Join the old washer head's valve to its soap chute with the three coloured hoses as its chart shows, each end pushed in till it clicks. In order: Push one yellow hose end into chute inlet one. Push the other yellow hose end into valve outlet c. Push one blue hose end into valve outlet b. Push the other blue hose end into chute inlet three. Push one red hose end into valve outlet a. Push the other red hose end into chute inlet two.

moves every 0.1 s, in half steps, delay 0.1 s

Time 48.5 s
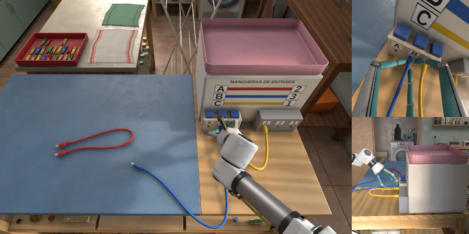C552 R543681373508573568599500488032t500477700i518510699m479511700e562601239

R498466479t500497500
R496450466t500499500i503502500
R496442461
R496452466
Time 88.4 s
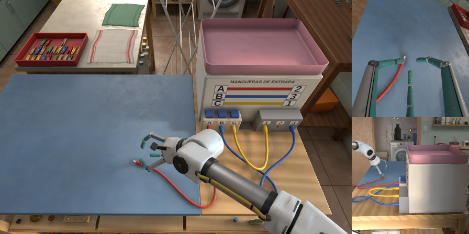C552 R468674346436571531544500590040t500474700i523513699m477513699e561597249

R480524501500472500500
R480530501501466499500
R483534500501466499500
R489536500501470499500
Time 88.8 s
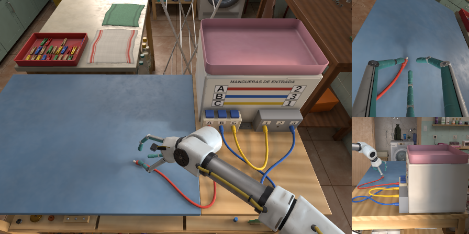C552 R465678346433571522532500595040t500474700i523513699m477513699e562605254

R493534499500480500500
R496530499
R497524497
R497522497
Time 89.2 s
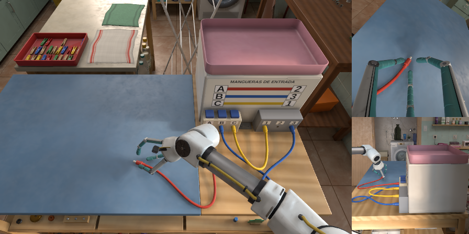C552 R464684345430570513519500598040t500474700i523513699m477513699e561614259

R499522499t500502500i499499500m501499500
R498526496t500508498i491495498m506496499
R496524496t500517495i479488493m515489495
R494520495t500528490i466480485m526482488
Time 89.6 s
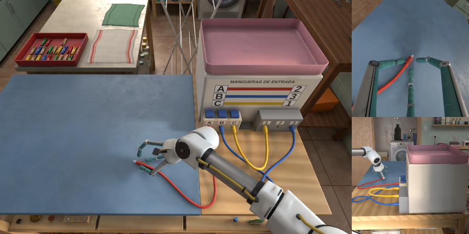C552 R465688345431571514519499598022t500480698i516510698m491510696e561616259

R494510495t500524491i472483487m522483489
Rt500496502i506501504m491501505
R497504494499498499500t500504500i498494501m500496502
R496504496t500514496i486488494m511490496
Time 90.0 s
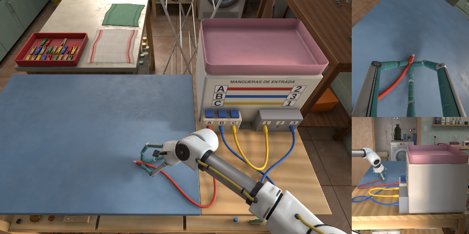C552 R464689345430570513519500598009t500484697i508507697m498506695e561616259

Rt500526490i471481484m523482487
Rt500523491i473482486m520484488
Rt500522492i476483488m518485490
Rt500531487i466477479m528479482
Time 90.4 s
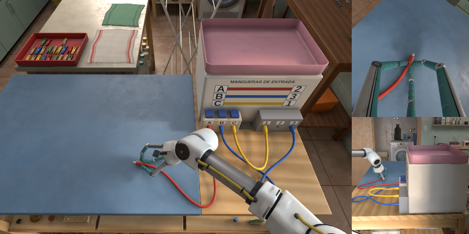C552 R464689345430571513518500598007t500485697i507507697m500505695e561617259

Rt500533486i463476477m531478480
Rt500534485m531477479
Ri462475476m531477479
hold
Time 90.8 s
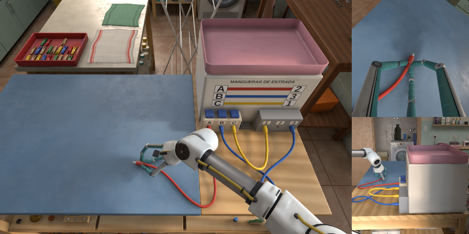C552 R464689345430571512518500598006t500486697i507507697m500505694e561617260

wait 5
R506482497
R517462500500502500500
R534434502500508500500t500531487i466477479m528479482
R551418501501514499500t500523492i475482487m519484489
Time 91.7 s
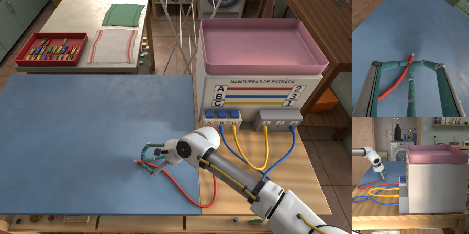C552 R466686345430571513518500598006t500486697i507507697m500505695e561615259

R572412502501520499500
R589416502500524500500
R608430502500528500500i474482486m520484488
R616444502500532500500
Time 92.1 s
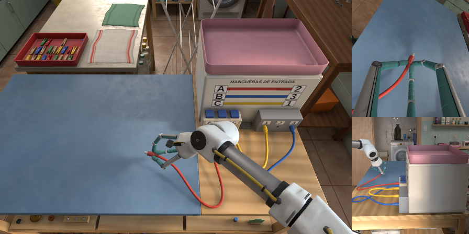C552 R481671346433571523532500595006t500486697i507507697m500505695e561595247

R625460502500534500500
R626474501500536500500
R629486500500538500500
R629494500500540500500t500526490i472481484m522482486
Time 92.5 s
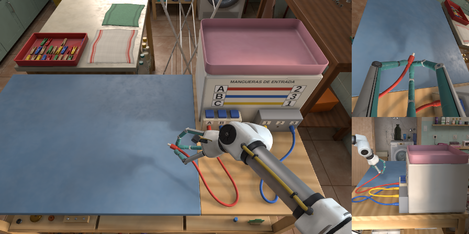C552 R503666348439570536551500586006t500486697i507507697m500505695e558584235

R629498498499542499500t500529488i468479481m526480483
R627496499499542499500t500526490i472481484m522482486
R627496499500542497500t500529488i468479481m526480483e492492465
R629496500501542499500t500533486i464476478m530478480e496504466
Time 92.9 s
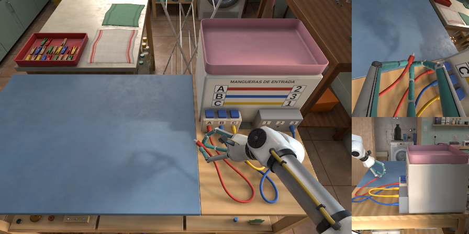C552 R526666349450571550570500571006t500486697i507507697m500505695e555580228

R627498499501544499500t500534485i462475476m532477478
R629498500500544500500
R626498501499542499500
R627498502499542499500e501506496
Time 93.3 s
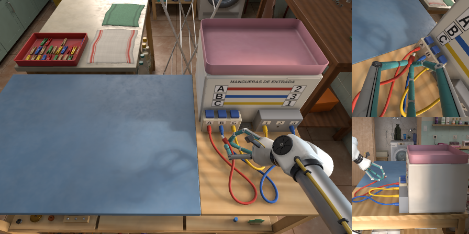C552 R549666351463570561586500551005t500486697i506507697m500504695e554579224

R627502502500540497500e506516497
R625506502501540499500e509518505
R625514502501538499500e510516515
R623520503501536499500e512516525
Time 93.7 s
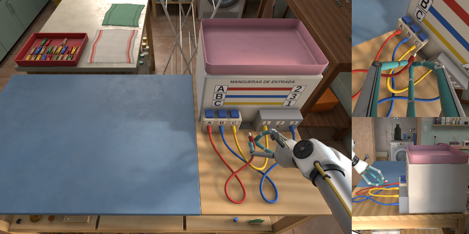C552 R572667352479570568595500530005t500486697i504507697m499504695e555581223

R619530505500534497500
R611540508500530497500
R597546514499526499500
R581546524500522500500
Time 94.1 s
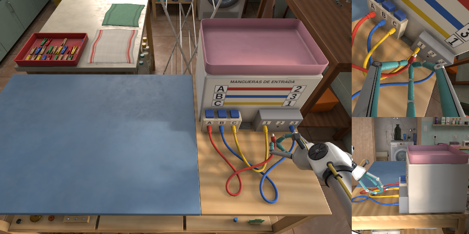C552 R592674354491571570599500512005t500485697i503508696m498503695e557584229

R559536539501516499500
R538528547
R520516549
R508510541500502497500
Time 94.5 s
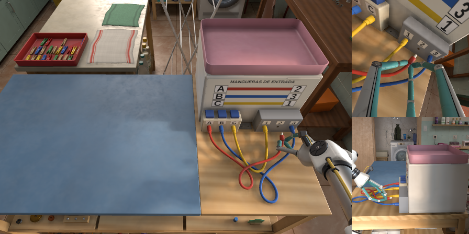C552 R601680360496570571600500505005t500485697i502508696m498503695e559589235

R502502527
hold
hold
hold
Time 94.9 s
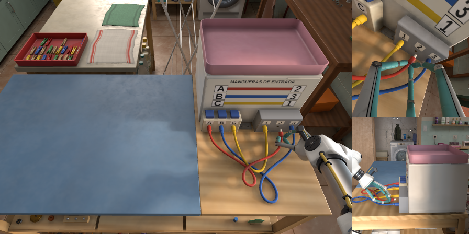C552 R602681365497571571600499504005t500485697i502508696m497503695e560592240

hold
hold
hold
hold
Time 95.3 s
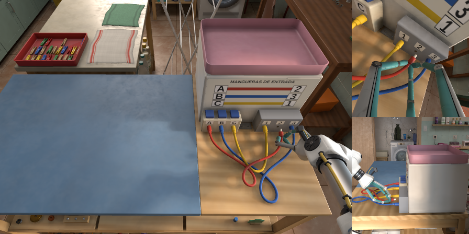C552 R602681365497571571600499504005t500485697i502508696m497503695e560592240

hold
hold
R500498503504490501500
R503498506507480501500
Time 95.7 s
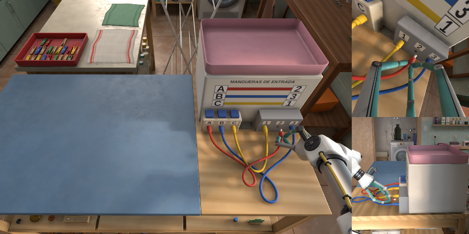C552 R602681365497571571600499505005t500485697i501508696m497503695e560592240

R506500508510472501500
R505500510510470501500
R500498508507476501500
R499496504
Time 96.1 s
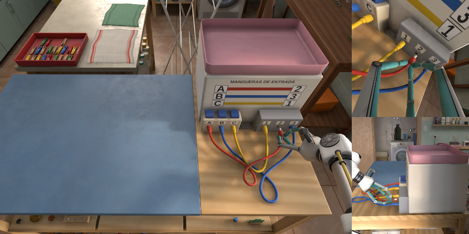C552 R602681367485567573598500520005t500485697i501508696m497503695e562601242

hold
hold
hold
R497494503487498496500
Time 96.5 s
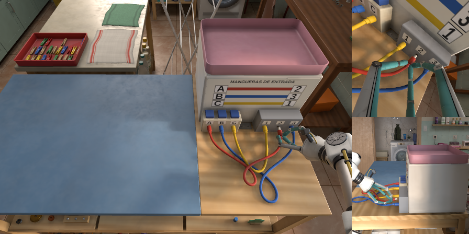C552 R602681367483566573597500523005t500485697i501508696m497503695e562602243

R499490507476496494500
R499488510464494491500
R500490508463494490500
R502492504474498492500
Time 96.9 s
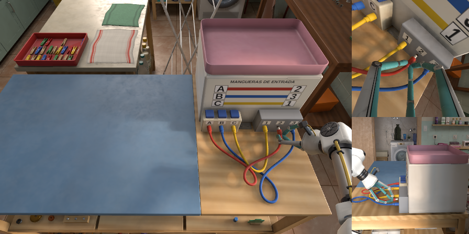C552 R602681368484578560597501526005t500485697i501508696m496503695e562605248

R500494500486500495500
hold
hold
hold
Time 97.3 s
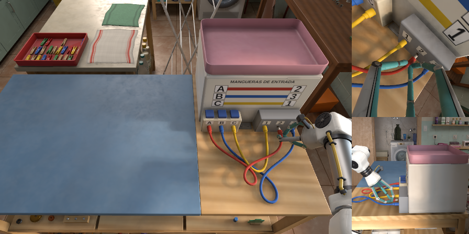C552 R602681367485582555597500525005t500485697i500508696m496503695e562606250

hold
hold
hold
hold
